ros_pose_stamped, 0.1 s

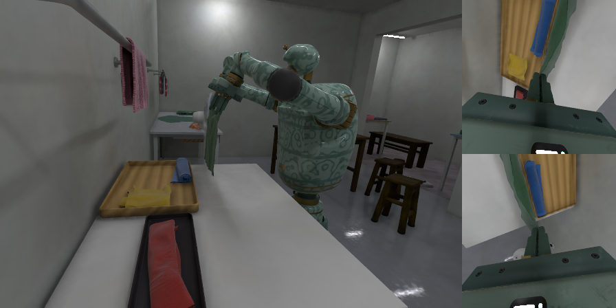R 492 -78 295, 43 2 -90, 90 0 43, 2. L 492 81 291, 42 -1 -91, -91 -1 -42, 2. Base. Camera 661 1030 386, -23 -94 -26, -97 22 6
right_pose: {position: {x: 0.4922, y: -0.0783, z: 0.2945}, orientation: {x: 0.687, y: 0.693, z: 0.160, w: 0.149}}
right_gripper: {position: 0.0018}
left_pose: {position: {x: 0.4919, y: 0.0813, z: 0.2915}, orientation: {x: -0.694, y: 0.687, z: -0.158, w: 0.146}}
left_gripper: {position: 0.0018}
base: {forward: 0.0000, left: 0.0000, turn_left: 0.000}

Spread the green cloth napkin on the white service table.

right_gripper: {position: 0.0044}
left_pose: {position: {x: 0.4918, y: 0.0813, z: 0.2916}, orientation: {x: -0.694, y: 0.687, z: -0.158, w: 0.146}}
left_gripper: {position: 0.0044}
base: {forward: 0.0000, left: -0.0001, turn_left: 0.000}
